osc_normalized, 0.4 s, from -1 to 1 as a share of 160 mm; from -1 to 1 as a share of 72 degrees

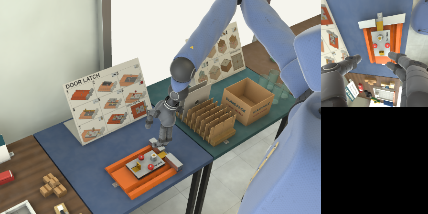R 623 -118 207, 30 7 -95, -83 50 -23, 72, tips 0 -48 177, 15 46 179, -15 46 178. Base. Camera 73 861 1283, 37 -68 -64, -85 -52 7

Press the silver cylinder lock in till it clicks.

[0.001, 0.016, 0.065, 0.002, -0.017, 0.002, 0.07, 0.000, 0.000, 0.000, 0.000, 0.000, 0.000, 0.000, 0.000, 0.000, 0.000, 0.000, 0.000]
